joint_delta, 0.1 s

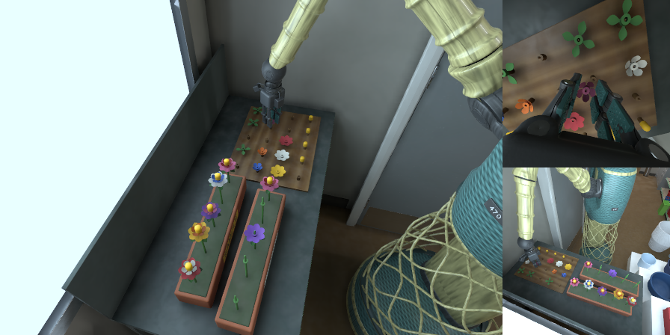R joints 141 33 -32 107 -3 -23 24, 535 -670 78, 1 -1 -100, -91 -42 0, 27. Torso joints 638. Base. Camera 808 221 912, -13 -62 -78, -97 22 -2

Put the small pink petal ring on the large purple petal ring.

R518459514527504492506497 B500500500
